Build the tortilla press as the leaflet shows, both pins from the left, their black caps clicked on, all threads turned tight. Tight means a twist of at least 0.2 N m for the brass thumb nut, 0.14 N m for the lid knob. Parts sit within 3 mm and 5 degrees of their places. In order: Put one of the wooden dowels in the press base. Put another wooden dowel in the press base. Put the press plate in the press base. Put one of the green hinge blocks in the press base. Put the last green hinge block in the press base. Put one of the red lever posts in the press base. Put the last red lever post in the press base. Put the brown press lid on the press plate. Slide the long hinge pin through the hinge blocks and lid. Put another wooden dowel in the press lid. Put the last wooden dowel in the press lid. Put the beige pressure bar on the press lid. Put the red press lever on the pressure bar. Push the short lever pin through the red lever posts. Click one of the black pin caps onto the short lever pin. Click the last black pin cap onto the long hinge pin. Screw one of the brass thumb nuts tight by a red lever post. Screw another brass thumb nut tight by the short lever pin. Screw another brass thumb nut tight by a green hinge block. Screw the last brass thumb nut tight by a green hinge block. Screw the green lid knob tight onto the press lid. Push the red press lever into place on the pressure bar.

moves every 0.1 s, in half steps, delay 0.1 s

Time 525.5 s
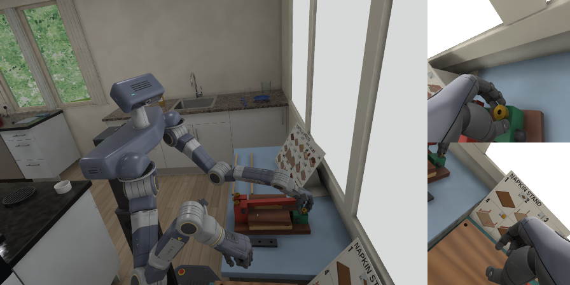C526 R500663372500600500600500505018t515524625i516569625m507544574r490540566l478539559e427672369 L576699458500600499413500451022t514468625i524432626m506432625r490460566l479461559e486658489

L497498506500582500500t502488496i499506499m500506499l501500497
L496498507500602500500r500500497
L499498504500604497500t500489497m500504499r500500497l501499497
L499498501500602497500t499490497i499507498r500500497
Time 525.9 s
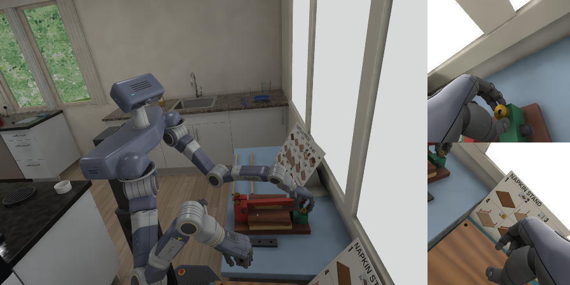C526 R500663372500600500600500506018t515524625i516569625m507544574r490540566l478539559e427672369 L575699459500600500400500505018t516467624i523433626m506434625r490460563l479461557e482668499

L499498501500602500500r500500497l500500498
L499498501500604500500t500495498i500503499m500502499r500500499e548468546
L499498501499606499500t501499500i500500501m500501500r500500501l500500501
L497498503499590499500t502501500i500498500m500499500
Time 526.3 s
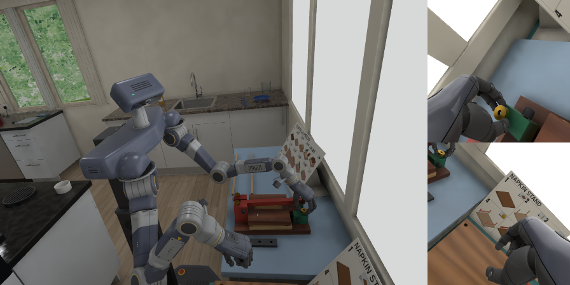C526 R500663372500600500600500505018t515524625i516569625m507544574r490540566l478539559e427672369 L576699459500600501425500566019t515468624i523434625m506434625r490460560l479461554e487666505

L497496500497548500500t501501500i500498500m500498500r500500502
hold
L496498502499502499500
Li500501500
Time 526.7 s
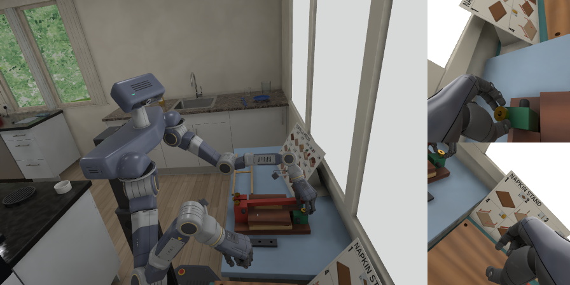C526 R500663372500600500600500505018t515524625i516569625m507544574r490540566l478539559e427672369 L576699459500600500458500591023t516470624i523431625m506432625r490460562l479460556e495657507

L497498503500500500500
L499498501500482500500
L499500501501442501500t500499500
L497500500500410500500m500501500e448556473
